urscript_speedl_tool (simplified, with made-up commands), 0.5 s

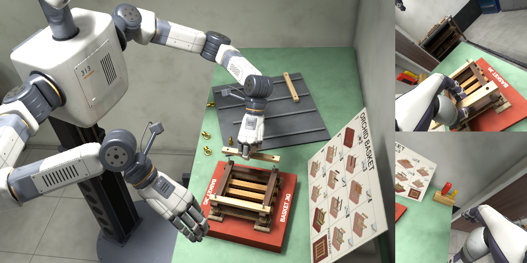R -132 770 511, 0 100 0, 87 0 -50, 96, tips 15 -12 123, 21 106 124, 4 106 125, -13 107 122, -28 104 102. L 36 1011 906, -1 100 -1, 34 1 94, 14, tips 15 -32 124, 23 -61 125, 6 -62 125, -10 -42 55, -22 -42 51. Base. Camera 1198, -9 70 71, 99 12 0

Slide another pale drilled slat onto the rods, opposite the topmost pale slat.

right: speedl(in_tool([0.000, 0.000, 0.000, 0.00, 0.00, 0.00]), a=5)
right: rq_move(0)
right: set_thumb([0.000, 0.000, 0.000])
right: set_index([0.000, 0.000, 0.000])
right: set_middle([0.000, 0.000, 0.000])
right: set_ring([0.000, 0.000, 0.000])
right: set_little([0.000, 0.000, 0.000])
left: speedl(in_tool([-0.006, -0.015, 0.011, 0.01, 0.00, -0.04]), a=5)
left: rq_move(255)
left: set_thumb([0.000, 0.000, 0.000])
left: set_index([0.000, 0.000, 0.000])
left: set_middle([0.000, 0.000, 0.000])
left: set_ring([0.000, 0.000, 0.000])
left: set_little([0.000, 0.000, 0.000])
set_base([0.000, 0.000, 0.000])
